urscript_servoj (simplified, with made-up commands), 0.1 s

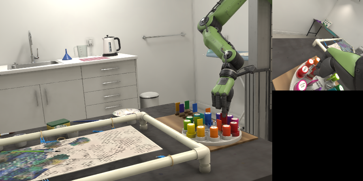R joints -23 44 90 -48 78, 340 -512 102, 5 -5 -100, 61 -79 8, 0, tips 15 38 125, 16 52 126, 7 45 65, -10 42 58. Torso joints 891. Base. Camera 1369 -1037 450, -96 18 -21, 20 98 -7
servoj([-0.4030, 0.7749, 1.5703, -0.8346, 1.3543])
rq_move(255)
set_thumb([0.015, 0.038, 0.125])
set_index([0.016, 0.052, 0.126])
set_middle([0.007, 0.045, 0.065])
set_ring([-0.010, 0.042, 0.058])
set_torso([0.891])
set_base([0.000, 0.000, 0.0000])

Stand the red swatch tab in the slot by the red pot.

servoj([-0.3903, 0.7588, 1.5411, -0.8213, 1.3554])
rq_move(254)
set_thumb([0.016, 0.046, 0.122])
set_index([0.017, 0.045, 0.123])
set_base([0.000, 0.000, 0.0001])
